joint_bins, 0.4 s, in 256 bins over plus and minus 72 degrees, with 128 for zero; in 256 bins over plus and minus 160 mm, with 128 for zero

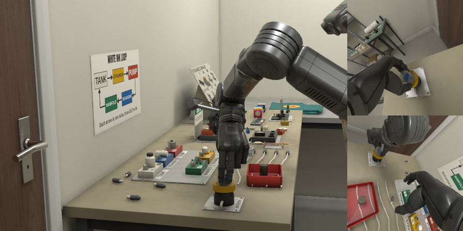R joints 140 59 -108 125 -81 58 -153, 435 -154 153, 0 0 -100, 76 65 0, 80, tips 15 -1 125, 24 94 125, 6 94 126, -10 40 66, -22 39 60. L joints 136 5 -122 98 116 -99 172, 448 85 76, 6 1 -100, 11 -99 -1, 31, tips 15 -23 124, 24 -68 125, 6 -69 125, -10 -43 56, -22 -42 51. Torso joints 168. Base. Camera 427 1301 445, 12 -98 -17, -99 -12 -2

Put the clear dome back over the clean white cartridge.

128 128 128 128 128 128 128 212 128 128 128 128 128 128 128 128 128 128 128 128 128 128 128 129 127 126 128 129 130 127 43 128 128 128 128 128 128 128 128 128 128 128 128 128 128 128 127 128 128 128
